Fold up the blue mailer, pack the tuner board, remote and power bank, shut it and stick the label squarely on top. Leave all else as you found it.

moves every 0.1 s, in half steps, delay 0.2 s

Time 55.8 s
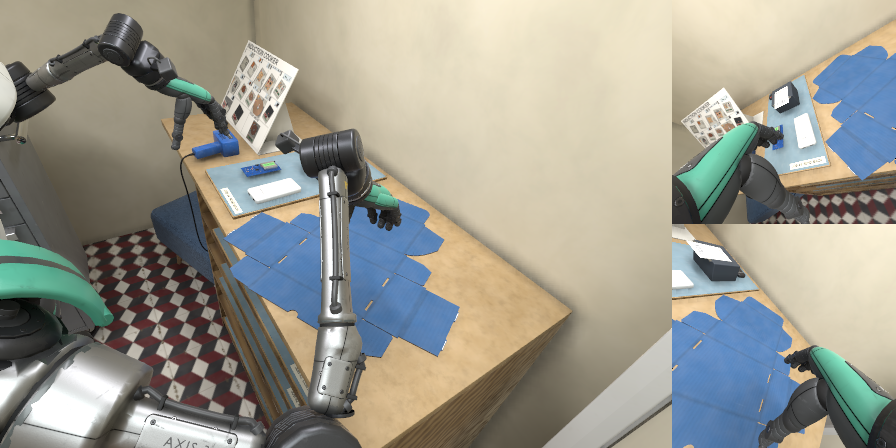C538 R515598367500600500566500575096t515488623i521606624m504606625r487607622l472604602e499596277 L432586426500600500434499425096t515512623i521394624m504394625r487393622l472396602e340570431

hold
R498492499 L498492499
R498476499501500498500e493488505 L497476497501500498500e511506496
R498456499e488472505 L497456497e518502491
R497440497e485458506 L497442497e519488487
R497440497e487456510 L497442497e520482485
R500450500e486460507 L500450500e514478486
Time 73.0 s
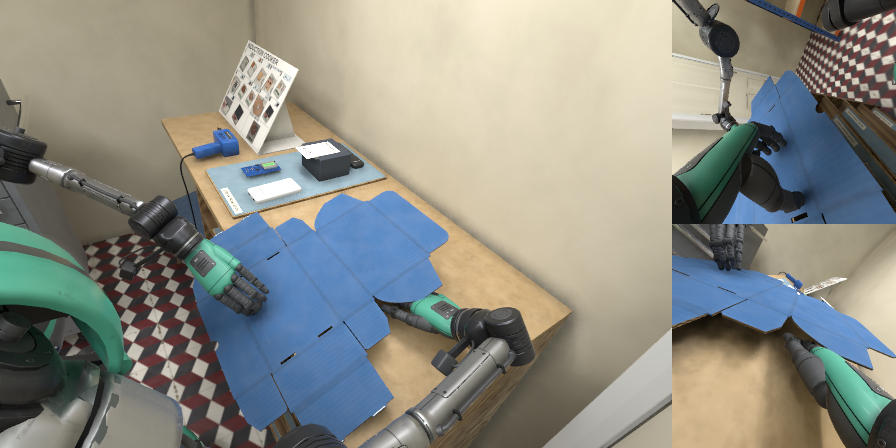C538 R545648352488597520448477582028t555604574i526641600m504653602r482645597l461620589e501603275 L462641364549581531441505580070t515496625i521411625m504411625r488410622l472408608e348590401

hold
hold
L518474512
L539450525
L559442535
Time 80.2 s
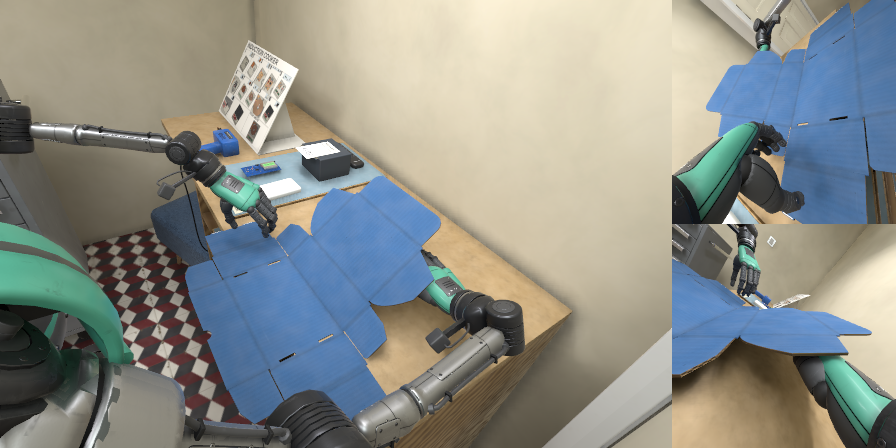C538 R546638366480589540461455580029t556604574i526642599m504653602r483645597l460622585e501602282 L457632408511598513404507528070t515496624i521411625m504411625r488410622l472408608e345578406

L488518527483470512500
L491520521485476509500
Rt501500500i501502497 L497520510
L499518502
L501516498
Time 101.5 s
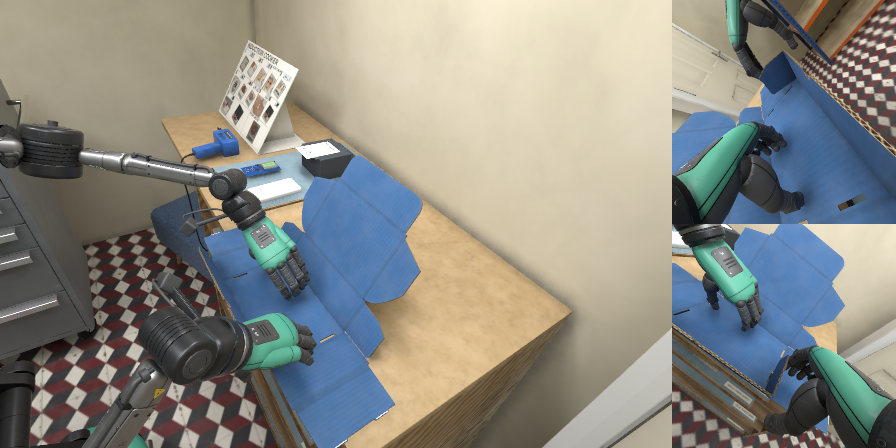C538 R481627324499599510580495560067t515506625i521590625m504587625r488588621l472590609e422622243 L479638372524596515441502581070t515496624i521411625m504411626r488410622l472408608e373584397

R488504521t500504500i500495500m500496500r500496500
R492506516i500495500m500495500r500495500l500496500
R494504513t500504500i500495500m500496500l500497500e506498499 Li501506500
R495504512t500504500i501499500m500495500r500495500l500495500e511496493
R495506509t500504500i501501500m500496500
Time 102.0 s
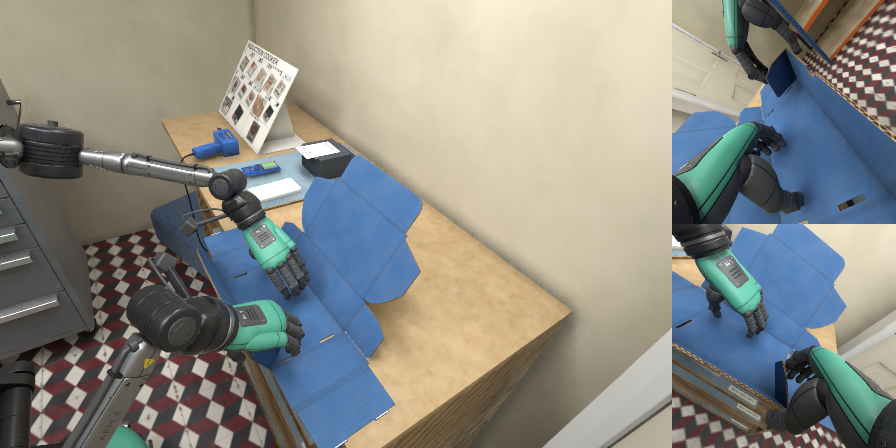C538 R478627329500599510583494555055t515511625i520581625m504581625r488581621l472583609e421622246 L479638372524596515441502581070t515496624i521411625m504411626r488410622l472408608e373584397

R495506509t500504500m500495500r500495500l500495500 Lt508493501
R494506511t500504500r500496500
R495506509t500505500
R498504506t500505499i500496500r500498500l500498500
Rt501518496i500489499m500496499 Li500505501
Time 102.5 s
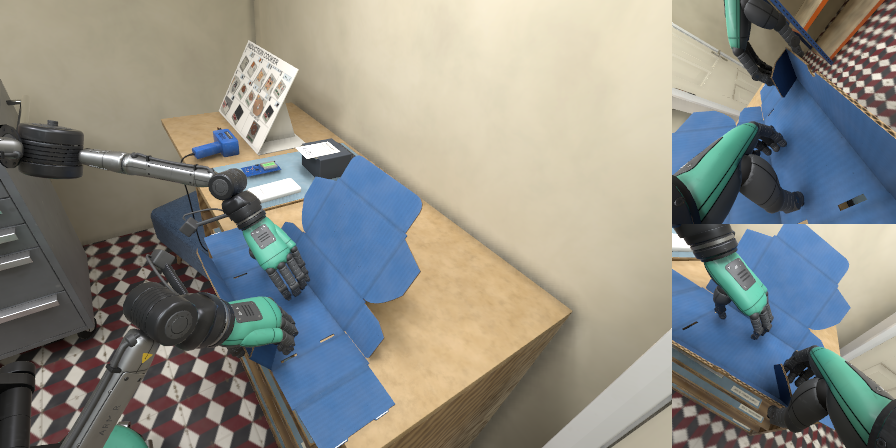C538 R476628331500599510583494555044t516518625i521581625m504573625r488574621l472575609e422622246 L479638372524596516441502581070t515496624i521411625m504411626r488410622l472408608e373584397

Rt502530490i499482497m500492497
hold
Rt501510497i500492499m500496499r500499500
R505492504t500499501i500499500l500499500
R505470504t500494502i500504501m500502501r500500501l500499500
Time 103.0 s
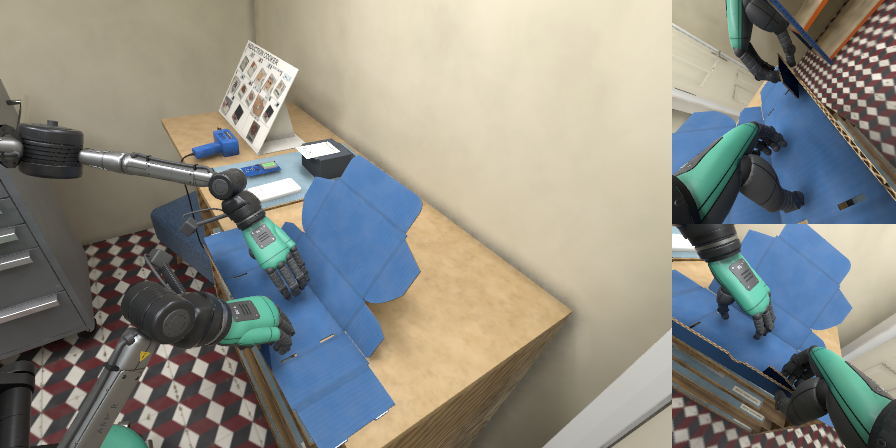C538 R475629331500599510583494555007t516543618i520565623m504566623r488572621l472574609e421622246 L479638372524596515441502581070t515495625i521411626m504411626r488410622l472408608e373584397

R505450504t500497501i500503500m500501500r500499500l500499500
R506440502t500498500i500502500m500502500r500500499l500501500e544482513
R518446500505500504500t500501500m500501500r500500499l500499500e550480502
R547464490515502513500t499492502i500504501m500505501r500504500l500503500e535486495
R578482487526504522500t499486503i500507501m500506501r500505501l500504500e517492498
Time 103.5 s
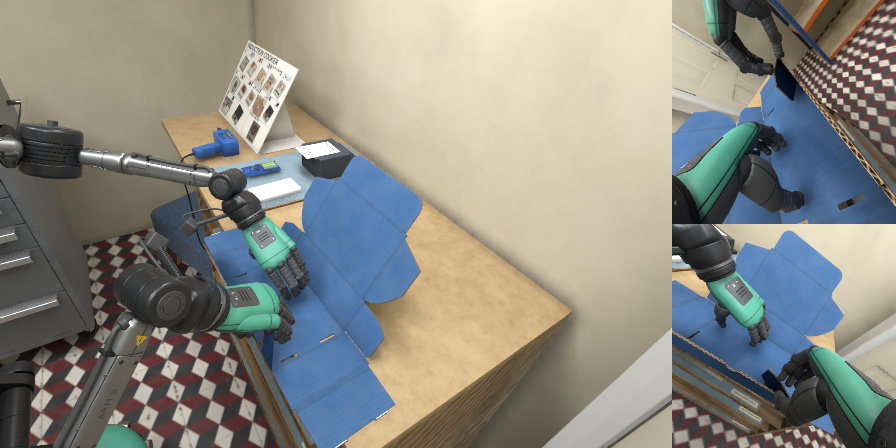C538 R476618331500599511583494555015t516537620i520568624m504567623r488571621l472573609e429619248 L479638372524596515441502581069t515495625i521411626m504411626r488410622l472408608e373584397

R601496490531504523500t499480503i500512501m500511501r500510501l500510500 Lt508494500i501505500
R614506500531504523500t500489502i500505501m500504501r500502500l500502500
R620516508529502521500t500489501i500507501m500507501r500505500l501505500
R620524511528502520500t500495501i500503501m500503501r500502500l501502500 Li500504500
R619532515526502519500t500492500i501506500m500506500r500506500l501505500
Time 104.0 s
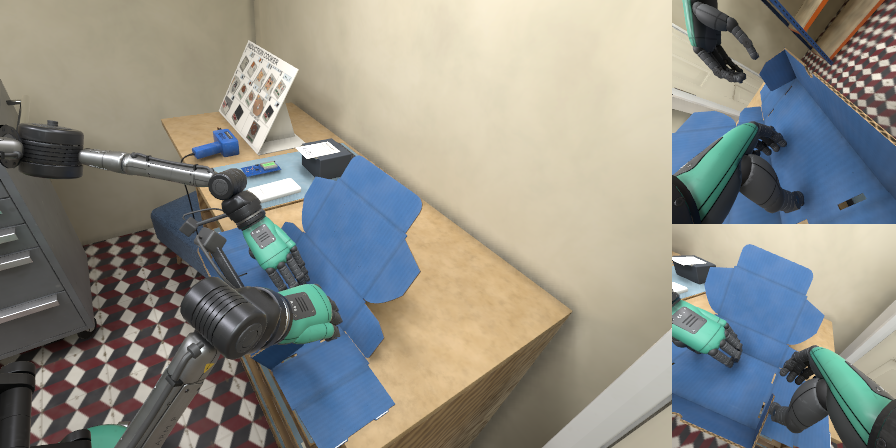C538 R494614330485594531585496552043t515520624i520579625m504577624r488580622l472580609e433616249 L479638372524596515441502581070t515495624i521411625m504411626r488410622l472408608e373584397

R613544517528500520500t500497500i500502499m500503500r500502500l500502500
R603558520529498521500t500495500i500503500m500505500r500503500l500504500e554452526
R575572515528498520500t500496500i500502500r500502500l500503500e541458516
R523582506526496516500t500496500m500503500r500503500l500503500e506492505
R477574497521496512500i500501500m500502500
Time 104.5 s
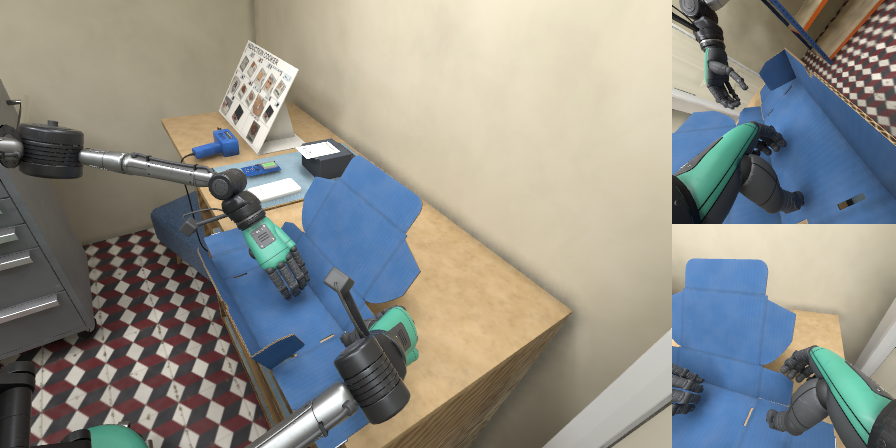C538 R523624335466577554585500553059t515510624i521585626m504584625r488584622l473587610e448604258 L479639372524596516441502581070t515495624i521411625m504411626r488410622l472408608e373584397

R457536486512496507500
R458492479503496503500
R457476477499494502500 Li501504501
R455480486496492499500 Lt508494501
R452480499492490494500
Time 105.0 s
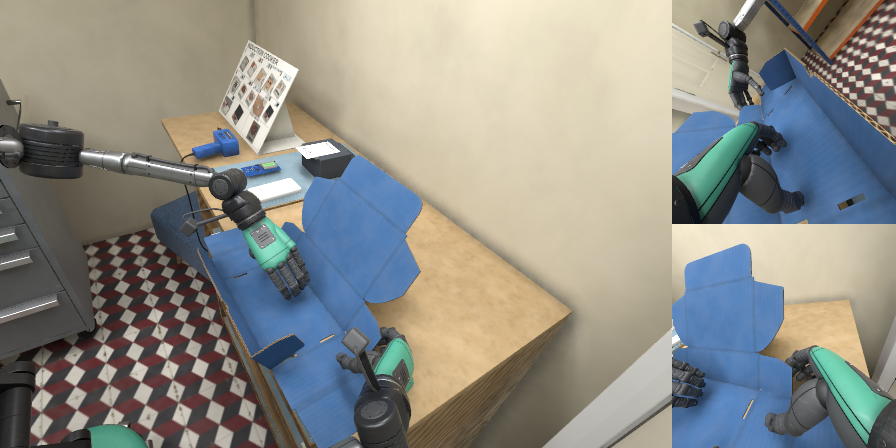C538 R517632332458567562583500556064t515507624i521587626m504586625r488587622l472589609e441611253 L479639372524596516441502581070t515496624i521411625m504411626r488410622l472408608e373584397

R450480513486490489500i501498500
R455482530483492483500
R462486544481494479500
R470494553481500476500
R477500559482506478500i501499500
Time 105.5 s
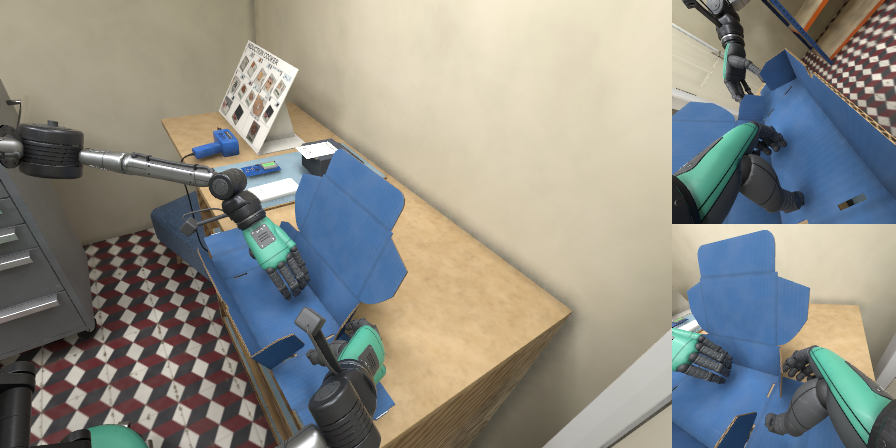C538 R506627332460575553579499561064t515507624i521587625m504586625r488587622l472589609e437614250 L479638372524596515441502581070t515496624i521411626m504411626r488410622l472408608e373584397

R486508561484508479500e504496514
R494510557482510480500e512490510
R497508544484510482500 Li500503500
R493498528490506487500 Lt508495500
R487476510495502493500
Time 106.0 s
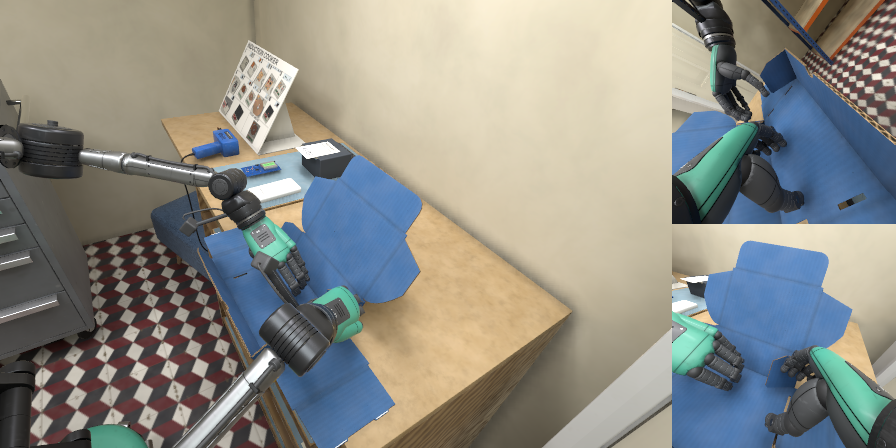C538 R501627346481590539581492558064t515507624i521585625m504586625r488587622l472589609e437613254 L479638372524596515441502581070t515495625i521411626m504411626r488410622l472408608e373584397

R487460497i500501500
R491450492
R494456495
R498476499
R502494501
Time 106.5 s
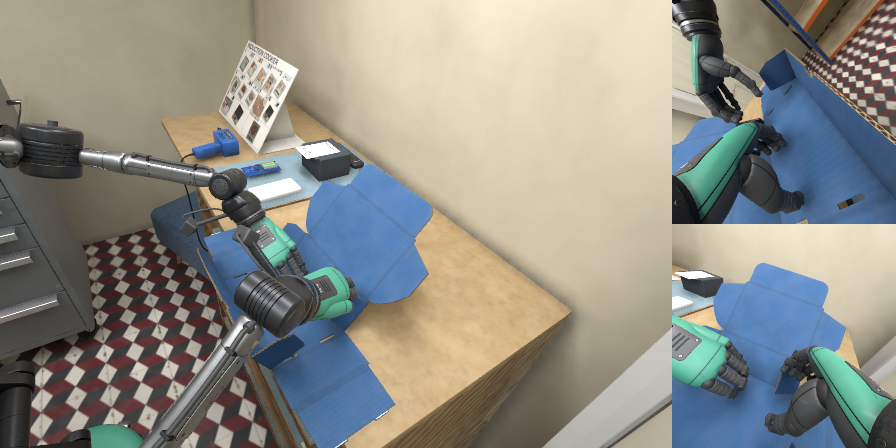C538 R498619347486592537582490556064t515507624i521586625m504586625r488587622l472589609e438613255 L479638372524596515441502581070t515495624i521411625m504411626r488410622l472408608e373584397

hold
hold
R492498475512502507500t500499500i500501500m500501500r500501500l500501500 Lt508495501
R480494445524504515500t500497500i500503500m500503500r500503500l500503499
R473496423530506517500 Lt508496501
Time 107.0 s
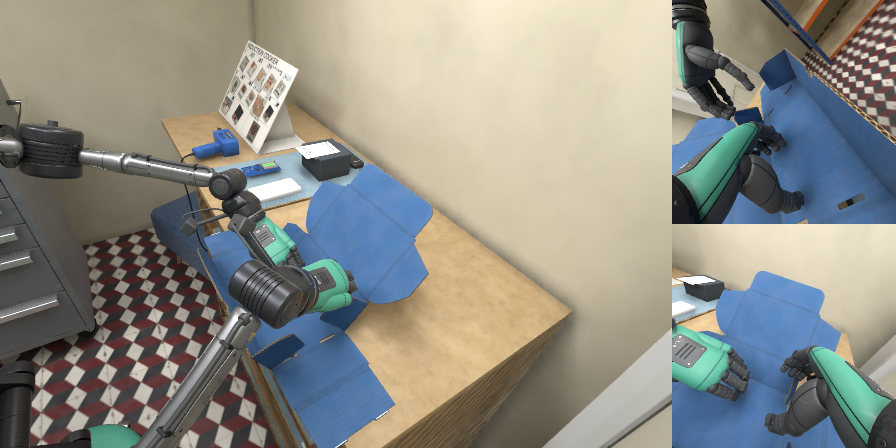C538 R496616346484591539582490556064t515507624i521586625m504587625r488587622l473589609e437613253 L479638372524596515441502581070t515495624i521411625m504411626r488410622l472408608e373584397

R472500420530506517500
R475508417532506518500t500498500i500502500m500502500r500502500l500502499
R476516413532506518500t500497500i500503500m500502500r500502500l500502499 Li501503500
R477524408530506520500m500502500r500502500
R478532407530506520500t500498500i499502500m500502500r500502500l499504499
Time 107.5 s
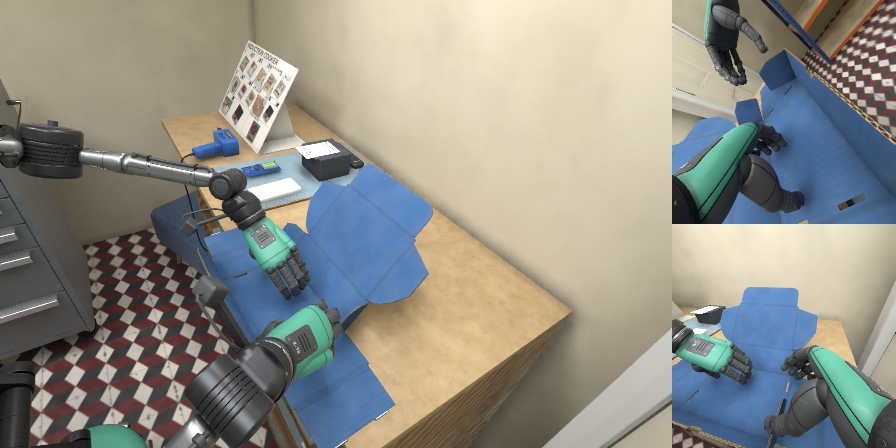C538 R488616325475573564587488548072t515503624i522590625m504590625r487591622l473590609e420621236 L479638372524596516441502581070t515496624i521411625m504411626r488410622l472408608e373584397

R482542408529506521500t500498500i499502500m500502500r500502500l499505498
R487552409529504521500t500497500i500503500m500503500r500503500e420502471
R495562415529504521500l500503499 Li501502501
R500570425529504521500t500498500i500502500m500503500r500503500l500502499e453498485
R508578437528504520500t500498500i500502500e477498487
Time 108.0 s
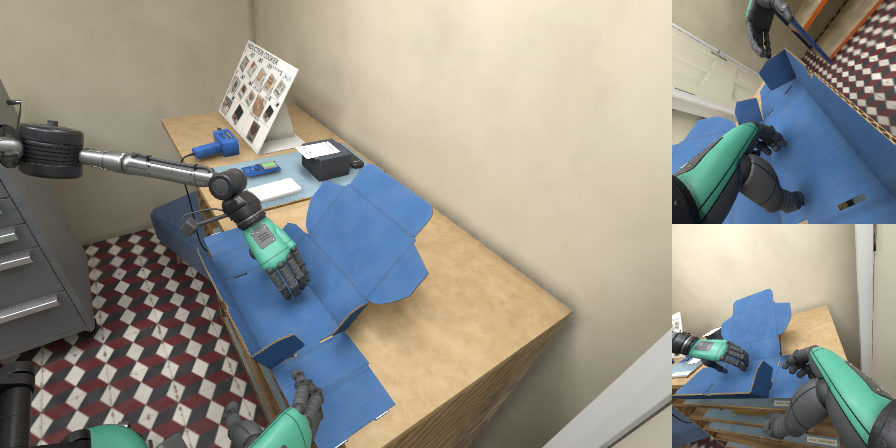C538 R483624304469551580591491541079t515500624i521594626m504593625r487594622l472595607e403623226 L479638372524596516441502581070t515496625i521411625m504411626r488410622l472408608e373584397

R516584449528504523500t500497500i500503500m500503500r500503500l500502499e499500494
R525588466528502523500
R531586484526502522500l500501500e540504520
R533556501515502513500e543500507 Li500502500
R531522513e537496499
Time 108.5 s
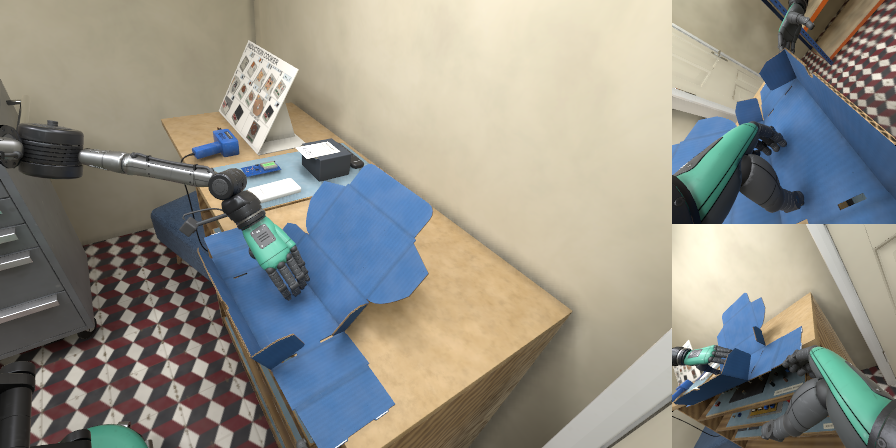C538 R486643291464523591593498537086t515496624i521598625m504597625r487598622l472598606e398623225 L479638372524596516441502581070t515495625i521411626m504411626r488410622l472408608e373584397

R529502518499500502500 Lt507496500
R528496520
R520476514
R511452509496502499500
R500440513488506493500 Lt507496501
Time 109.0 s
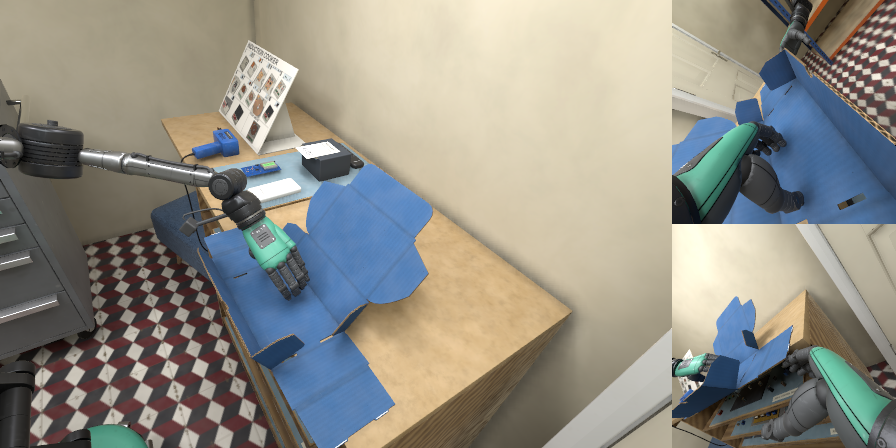C538 R493645294464517592593500537087t515496624i521598625m504597625r487598622l472598606e408622227 L479638372524596515441502581070t515496624i521411625m504411626r488410622l472408608e373584397

R492440519481512485500
R486444530475516480500 Li501502500
R482450537474518478500
R479458545474518478500
R478466549475518480500 Li501501500
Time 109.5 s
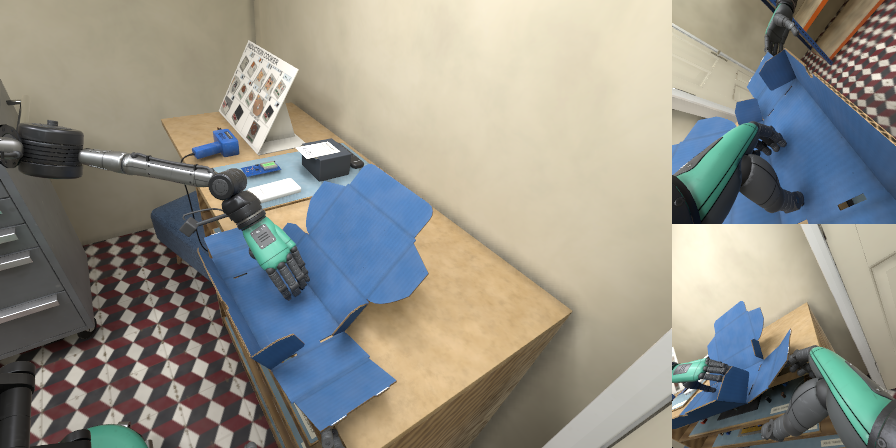C538 R491632299477537590596493527087t515496624i521598625m504597625r487598622l472598606e400621221 L479638372524596516441502581070t515496624i521411625m504411626r488410622l472408608e373584397

R478470552474518478500i501499500
R480474553474518478500
R481478552474518478500e473514542
R484482551474516478500i501499500e476512545 Lt506497500i501501501
R485484550472516477500e478510546
